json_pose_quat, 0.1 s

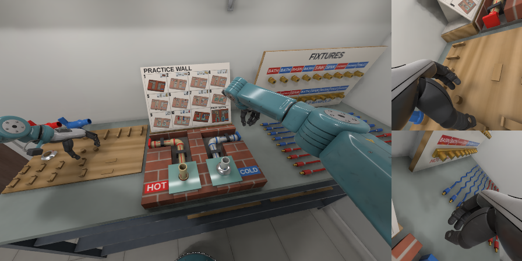R 646 -252 98, -1 -3 -100, 28 -96 2, 11, tips 16 34 124, 24 60 125, 7 60 125. L 510 467 63, -1 -1 -100, -88 47 0, 66, tips 15 -6 124, 24 -87 126, 6 -87 126. Base. Head 0 43. Camera 155 0 507, 73 0 -68, 0 -100 0
{"right": {"position": [0.646, -0.252, 0.098], "rotation": [0.012, 0.990, 0.140, -0.008], "gripper": 0.011, "thumb": [0.016, 0.034, 0.124], "index": [0.024, 0.060, 0.125], "middle": [0.007, 0.060, 0.125]}, "left": {"position": [0.510, 0.467, 0.063], "rotation": [0.008, 0.512, -0.859, 0.003], "gripper": 0.066, "thumb": [0.015, -0.006, 0.124], "index": [0.024, -0.087, 0.126], "middle": [0.006, -0.087, 0.126]}, "base": [0.000, 0.000, 0.000], "head": [-0.002, 0.751]}

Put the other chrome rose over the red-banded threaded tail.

{"right": {"index": [0.024, 0.060, 0.126]}, "left": {"rotation": [0.007, 0.513, -0.859, 0.003], "thumb": [0.015, -0.007, 0.124]}, "base": [0.000, 0.002, 0.000]}
